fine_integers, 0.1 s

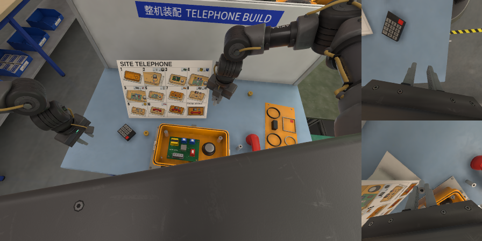R 488 -243 955, 1 0 -100, -70 -71 -1, 16. L 401 341 932, 0 0 -100, -83 55 0, 28. Base. Camera 112 -11 1559, 44 -8 -90, -17 -99 0
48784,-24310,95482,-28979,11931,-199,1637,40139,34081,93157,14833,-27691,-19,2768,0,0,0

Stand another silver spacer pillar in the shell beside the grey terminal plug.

43836,-19084,95794,-27524,15060,-71,758,40160,34106,93164,14835,-27695,-13,2768,2,0,1
